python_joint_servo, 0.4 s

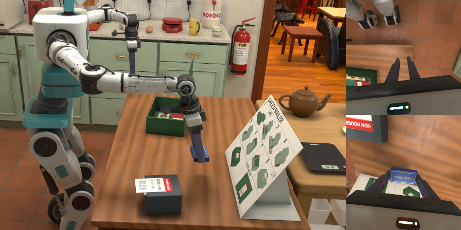R joints 76 68 -74 61 86 -77 -6, 537 -583 912, 24 0 -97, 3 100 1, 89. L joints 88 58 -84 129 90 -93 71, 357 219 947, 4 0 -100, 0 100 0, 26. Torso joints 364. Base. Camera 220 -1794 1614, 16 90 -41, 99 -15 5
right.servo_j([1.332, 1.191, -1.289, 1.066, 1.498, -1.338, -0.111])
right.gripper.move(0.089)
left.servo_j([1.543, 1.021, -1.473, 2.253, 1.572, -1.626, 1.235])
left.gripper.move(0.026)
torso.move(0.364)
base.move(0.000, 0.000, 0.000)

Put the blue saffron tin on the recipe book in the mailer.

right.servo_j([1.343, 1.191, -1.283, 1.066, 1.494, -1.354, -0.111])
right.gripper.move(0.083)
